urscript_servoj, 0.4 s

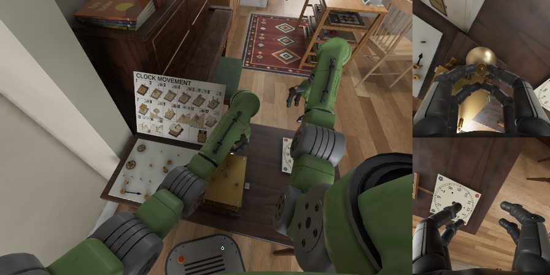R joints 35 22 65 24 57 -144 23, 520 -500 204, 0 0 -100, 100 0 0, 69, tips 18 -43 146, 18 43 147, -18 43 147, -18 -43 147. L joints -47 36 20 51 51 -137 -164, 465 -216 114, 0 0 -100, 12 -99 0, 18, tips 19 17 147, 18 -17 147, -18 -7 143, -18 7 143. Torso joints 702. Base. Camera 104 -19 758, 55 -12 -82, -21 -98 0
servoj([0.6024, 0.3901, 1.1378, 0.4110, 0.9987, -2.5166, 0.3953]) # right
rq_move(115) # right
set_thumb([0.018, -0.043, 0.146]) # right
set_index([0.018, 0.043, 0.147]) # right
set_middle([-0.018, 0.043, 0.147]) # right
set_ring([-0.018, -0.043, 0.147]) # right
servoj([-0.8227, 0.6343, 0.3501, 0.8901, 0.8978, -2.3862, -2.8668]) # left
rq_move(219) # left
set_thumb([0.019, 0.017, 0.147]) # left
set_index([0.018, -0.017, 0.147]) # left
set_middle([-0.018, -0.007, 0.143]) # left
set_ring([-0.018, 0.007, 0.143]) # left
set_torso([0.702])
set_base([0.000, 0.000, 0.0000])

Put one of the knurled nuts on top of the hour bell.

servoj([0.6027, 0.3906, 1.1370, 0.4111, 0.9986, -2.5162, 0.3948]) # right
rq_move(114) # right
set_ring([-0.018, -0.044, 0.147]) # right
servoj([-0.8279, 0.6557, 0.3809, 0.8065, 0.8626, -2.3348, -2.4897]) # left
rq_move(201) # left
set_thumb([0.019, 0.022, 0.147]) # left
set_index([0.018, -0.022, 0.147]) # left
set_middle([-0.018, -0.015, 0.144]) # left
set_ring([-0.018, 0.015, 0.144]) # left
set_base([0.000, 0.000, 0.0003])
